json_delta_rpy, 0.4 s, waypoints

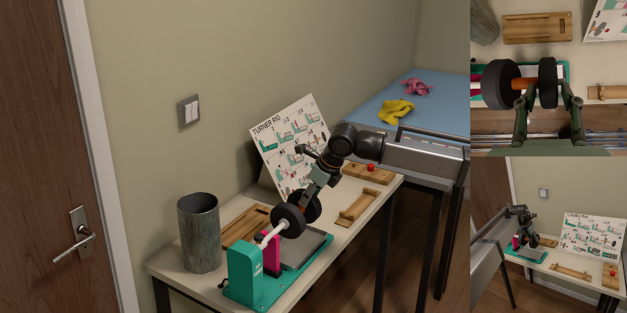R 889 235 166, 42 1 -91, 0 -100 -1, 46. Camera 296 1297 915, 56 -70 -45, -79 -61 -5

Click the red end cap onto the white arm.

{"arm": {"position": {"x": -23.7, "y": -33.6, "z": 43.4}, "rotation": {"roll": -0.3, "pitch": 0.5, "yaw": -4.1}, "grip": 0.45}}
